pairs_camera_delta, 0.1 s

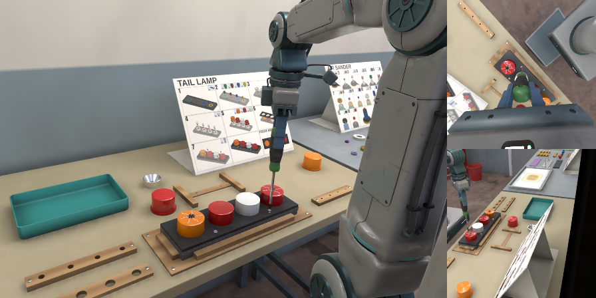R 118 -20 747, -6 92 40, -6 40 -92, 31. Base. Camera 1351, 6 -92 -40

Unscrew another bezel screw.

position x=+1 y=+0 z=+2 rotation rx=-1.4 ry=+24.6 rz=+11.1 grip=-31 | base forward=+0 left=+0 turn_left=+0.0
